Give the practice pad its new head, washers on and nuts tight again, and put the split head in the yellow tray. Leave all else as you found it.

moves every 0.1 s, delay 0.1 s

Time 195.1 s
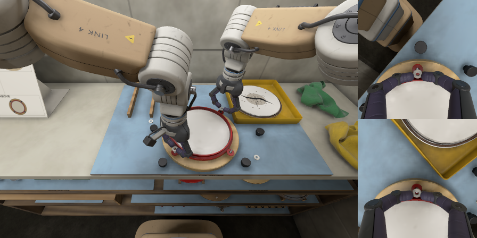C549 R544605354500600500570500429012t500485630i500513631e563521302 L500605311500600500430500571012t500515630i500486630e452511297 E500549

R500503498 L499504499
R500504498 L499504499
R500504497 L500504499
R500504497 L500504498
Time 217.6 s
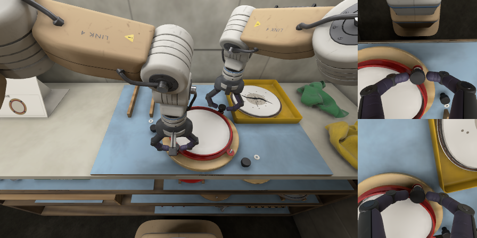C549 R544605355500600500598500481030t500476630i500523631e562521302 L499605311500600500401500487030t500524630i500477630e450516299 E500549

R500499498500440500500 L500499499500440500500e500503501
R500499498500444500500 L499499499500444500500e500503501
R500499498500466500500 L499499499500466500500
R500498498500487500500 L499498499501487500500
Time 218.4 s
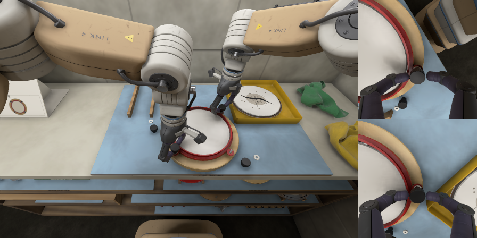C549 R544605355500600500578500563030t500476630i500523631e562518301 L499605311500600500447500415030t500524630i500477630e450517300 E500549

hold
hold
R500498498501501500500t500505500i500495500 L499499498500501500500t500494500i500505500
R500498498501503500500 L499498498500503500500
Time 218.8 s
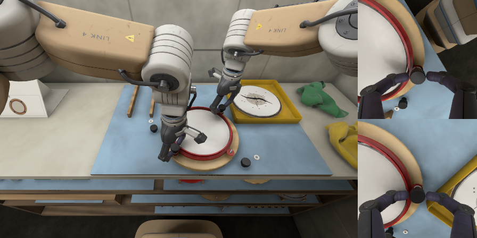C549 R544605355500600500578500563030t500477630i500523631e562518301 L499605311500600500447500415030t500524630i500477630e450517299 E500549

R500498498500512500500i500495500 L499498499500512500500i500505500
R500499498500524500500t500499499i500498499 L500499499500524500500t500501499i500502499
R500499498500539500500t500502498i500494497 L500499499500539500500t500498498i500507497e503491496
R500499498500553500500t500505497i500490495 L499499499500553500500t500494496i500511494
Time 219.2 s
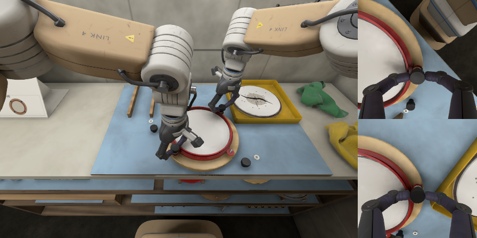C549 R544605355500600500592500540024t500479630i500520631e563518301 L500605311500600500427500432024t500521630i500480631e450516299 E500549

R500499498500558500500t500507497i500489494e491519503 L499499498500558500500
R500499497500559500500t500508497i500488495 L499498498500559500500t500492497i500512495
R499499496500560500500e491512501 L499498498500560500500e504487492
R499499496500561500500e494507500 L499498498500561500500
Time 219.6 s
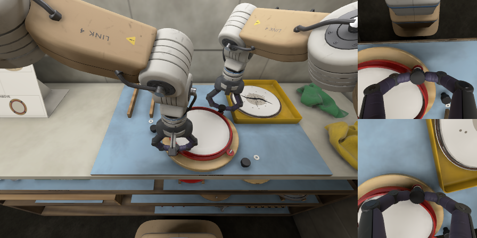C549 R544605355500600500590500457021t500481629i500518630e562524303 L499605311500600500401500511021t500520629i500482630e452511297 E500549

R499499496500561500500e495505500 L499498498500561500500
R500499497499559500500e495502500 L499499498500560500500
R499499497499560500500e495502499 L499499498500560500500e502497497
R499499497500560499500e496502500 L499499498500560500500e499501500
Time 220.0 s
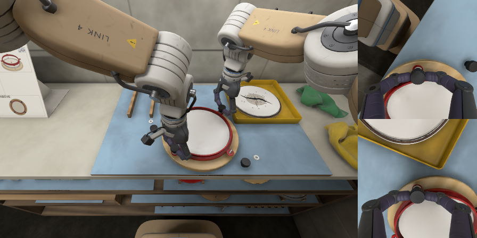C549 R544605355500600500523500403021t500481629i500519630e561525303 L499605311500600500447500585021t500520630i500482630e454505293 E500549

R499499497500560499500e496503500 L499499498500560500500e499501501
R499499497500560500500e496504500 L499499498500560500500e500501501
R499499498500561500500e496504500 L499499499500561500500e499502502
R499499498500561500500e496503500 L499499499500561500500
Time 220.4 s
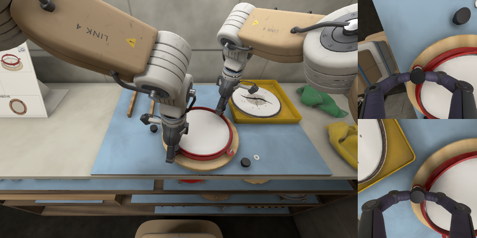C549 R544605355500600500448500415021t500481629i500519630e561525303 L499605311500600500521500598021t500520630i500482630e454505293 E500549

R499499498500561500500e496503500 L499499498500561500500e500501500
R499499498500560500500e496503500 L499499499500560500500e498504503
R499499498500560500500e496503500 L499499499500560500500e499503502
R499499498500559500500e496503500 L499499498500560500500e501501500
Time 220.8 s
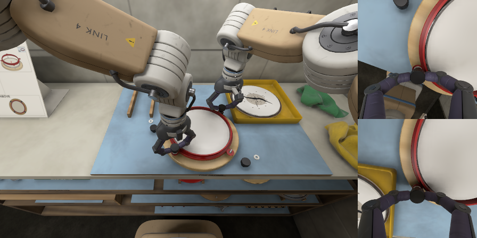C549 R543605355500600500400500499021t500481629i500518630e560525303 L499605311500600500594500533021t500520630i500482630e454505293 E500549

R500499499500560500500e497503500 L499499499500560500500e500502501
R500499499500560500500e497503500 L499499499500559500500e499501501
R500499498500560500500e497503500 L499499499500560500500e500501500
R501499498500561500500e498503500 L499499499500561500500e501502501
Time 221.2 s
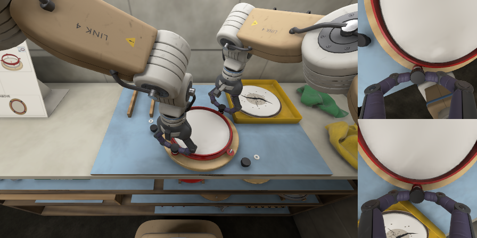C549 R543605355500600500436500577021t500480629i500518630e560525303 L499605311500600500586500448021t500520630i500482630e454505293 E500549

R501499498500561500500e498503500 L499499499500561500500e501501500
R501499498500557500500 L499499498500557500500e501500500
R501499498500535500500 L499499498500535500500
R500499498501514499500 L499499499500514500500
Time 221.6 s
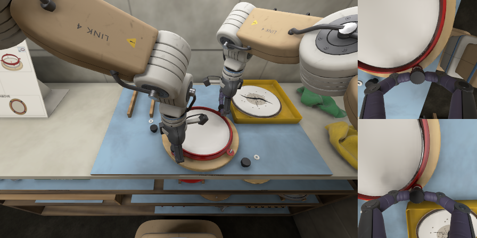C549 R543605355499600499514501599021t500480630i500518630e560526303 L499605311500600500519500402021t500519630i500482631e455504293 E500549

hold
hold
R501499497500496500500t500506498i500492496 L499499499500496500500t500495497i500509495
R501499497500491500500t500502499i500497499 L499499499500491500500t500498499i500503499
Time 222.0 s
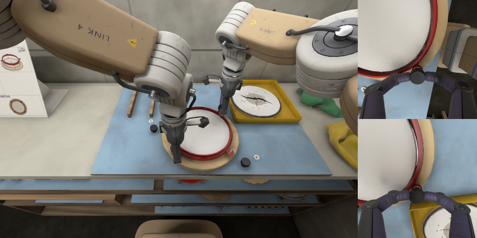C549 R543605355500600500519500598021t500480630i500518630e559527303 L499605311500600500514500401021t500520630i500482631e455504293 E500549

R501499498500484500500t500499500i500501500 L499499499500484500500t500501500i500499500
R500499498500475500500t500497500i500503500 L499499499500475500500t500503500i500497500
R500499497500460500500t500497500i500504500 L499499499501460500500t500504500i500497500
R501499497500446500500i500503500 L499499499501447500500
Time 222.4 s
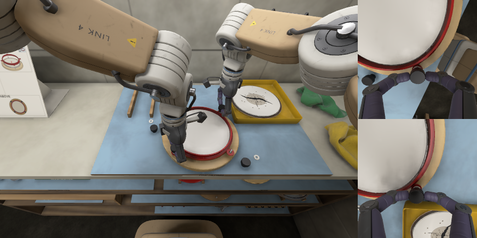C549 R543605355500600500490500599026t500477630i500520630e559526303 L499605311500600500542500409026t500522630i500479631e454505294 E500549

R500499497500440500500i500502500 L500499498500441500500t500501500i500498500
R500499497500441500500e501497500 L500499498500440500500
R500498497500441501500i500501500e499502500 L499499498501440500500
R500499497500441501500e499505501 L499499498501441500500
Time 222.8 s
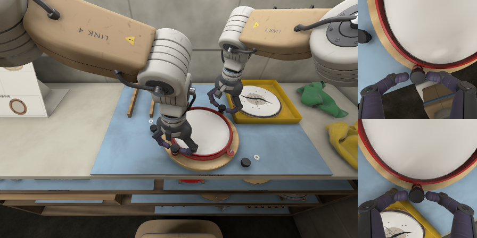C549 R544605355500600500417500556030t500476630i500522630e562522302 L499605311500600500597500474030t500524630i500477631e452510297 E500549

R499499497500441500500 L500499498500441500500
R500499497500440500500e497501500 L500499499500440500500
R500498497500439500500e497503500 L500498499500440500500e501505502
R500499498501440500500e497504501 L500499498500440500500e501502500
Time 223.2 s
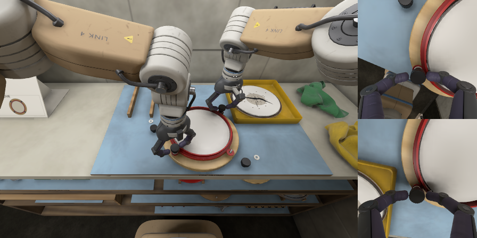C549 R543605355500600499404499472031t500476630i500523631e562521302 L499605311500600500582500558030t500524630i500477631e450516299 E500549

R500499497501440500500e497504500 L500499498500439500500e501501500
R500499497500439500500e497504500 L500499498500439500500e501500500
R500499497500439500500e496503500 L499498499500439500500e501501500
R500498497501441500500e497503500 L499498499500441500500e500501500
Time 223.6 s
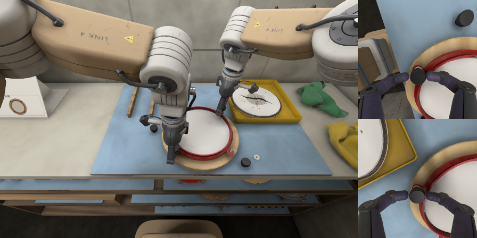C549 R543605355500600499462499408031t500476630i500523631e562522302 L499605311500600500506500600030t500524630i500477631e450515299 E500549

R501498498501440500500e498503500 L500499499500440500500e501501500
R501499498500441500500e497503500 L500499499500441500500e502501500
R500499498500441500500e496503500 L500499499500441500500e501500500
R500499498501441500500e497503500 L500499499500441500500e502502500
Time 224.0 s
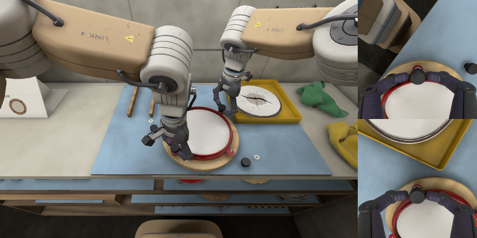C549 R544605355500600499547500412031t500476630i500523631e562521302 L499605311500600500427500568030t500524630i500477631e450516299 E500549

R500499498501440500500e498503500 L500499499500440500500e501501500
R500499497500440500500e497503500 L499499499500440500500e499502501
R500498498500439500500e497503500 L499499499500439500500e499501501
R500498498501440500500 L499499499500440499500e499501501
